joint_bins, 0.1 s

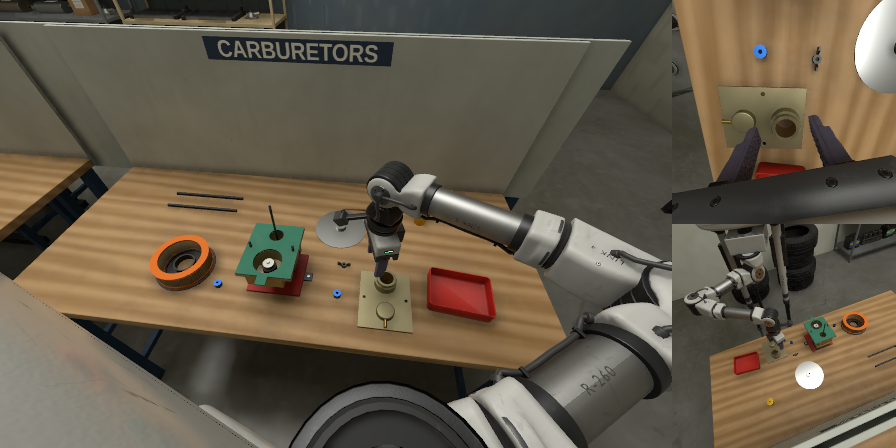R joints 46 95 -91 125 -87 85 -45, 621 115 115, 0 1 -100, 83 55 1, 57. Torso joints 649. Base. Head 26 47. Camera 242 35 640, 61 30 -73, 44 -90 0

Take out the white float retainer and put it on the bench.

118 130 132 129 131 130 117 80 128 128 128 128 128 128
